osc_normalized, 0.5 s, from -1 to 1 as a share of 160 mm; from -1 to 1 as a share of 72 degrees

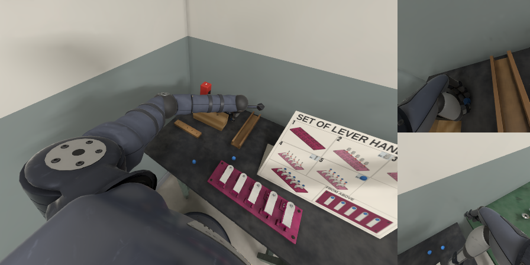R 617 -614 1128, 38 57 -73, 70 -69 -17, 96, tips 15 -12 123, 21 106 124, 4 106 125, -13 107 122, -28 104 102. L 674 192 895, 0 0 -100, -88 -48 0, 10, tips 15 -33 124, 24 -58 125, 7 -58 125, -10 -41 60, -21 -40 55. Base. Head 35 52. Camera 111 43 1460, 50 35 -79, 57 -82 0

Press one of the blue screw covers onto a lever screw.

[0.000, 0.000, 0.000, 0.000, 0.000, 0.000, -1.00, 0.000, 0.000, 0.000, 0.000, 0.000, 0.000, 0.000, 0.000, 0.000, 0.000, 0.000, 0.000, 0.000, 0.000, 0.000, -0.145, -0.185, 0.289, 0.000, 0.000, -0.077, 1.00, 0.000, 0.000, 0.000, 0.000, 0.000, 0.000, 0.000, 0.000, 0.000, -0.006, -0.001, -0.008, -0.001, -0.007, -0.008, 0.000, 0.000, 0.000, 0.000, 0.000]
